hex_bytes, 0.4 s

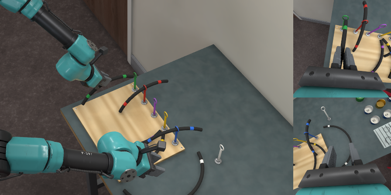R 72 1317 810, 68 71 16, 23 0 -97, 38. L -114 1381 1220, 58 74 34, 51 0 -86, 11. Camera 2328, 2 77 64, 100 -3 0

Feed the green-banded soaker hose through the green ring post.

80080080080080080098D865803884800800800FFF
